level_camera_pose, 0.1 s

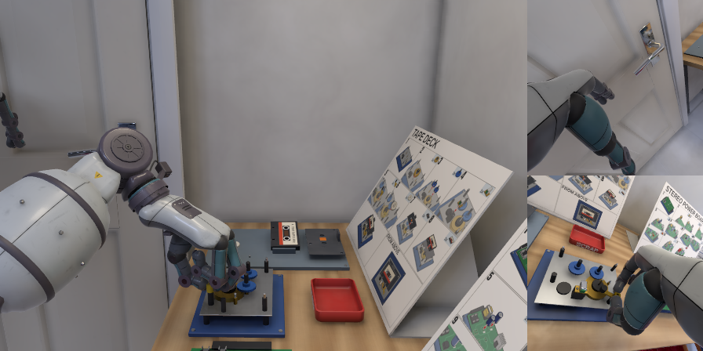R -89 360 613, 9 100 -3, 91 -9 -39, 0, tips 25 43 133, 28 71 135, 9 56 78. L -550 161 826, 0 100 0, -31 0 -95, 119, tips 21 13 152, 30 -130 154, 6 -130 154. Camera 1215, 0 26 96, 100 1 0
R478590403509600497591491461000t500500500i500500500m500500500 L363540456500600500469500405119t500500500i500500500m500500500

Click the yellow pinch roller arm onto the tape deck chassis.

R478591403509600497591491461000t501505498i501495498 L363540457
